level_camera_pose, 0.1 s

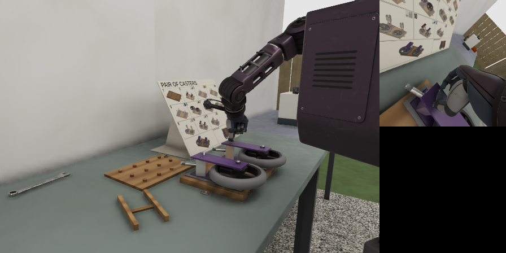R 147 229 858, 1 100 1, 35 -1 94, 4, tips 15 26 90, 16 47 92, 6 38 53, -8 37 47, -19 35 43. Base. Camera 307, 0 21 98, 100 -1 0
R537557465501600501535499594004t500500500i500500500m500500500r500500500l500500500 B500500500

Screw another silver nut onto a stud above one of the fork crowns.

R537557465500600501516499599011t500494501i500506500m500500501
